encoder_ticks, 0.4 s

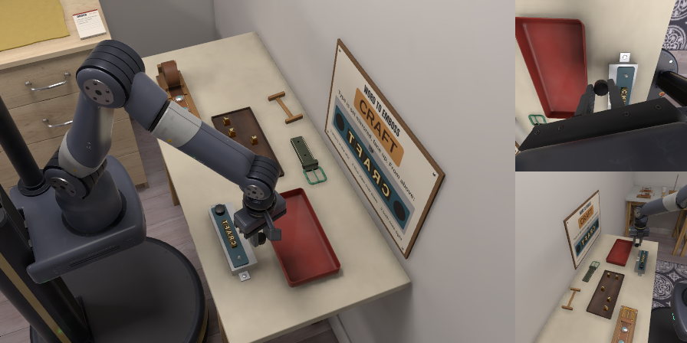R joints 42 33 88 0 59 -144, 390 -301 91, 1 0 -100, -98 -20 -1, 26. Torso joints 414. Base. Camera 116 -862 1117, 27 56 -78, 90 -44 0
2531,2419,3051,2049,2716,410,26,414,0,0,2048

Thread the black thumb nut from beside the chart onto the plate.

2590,2391,3151,2048,2650,199,16,414,0,0,2048
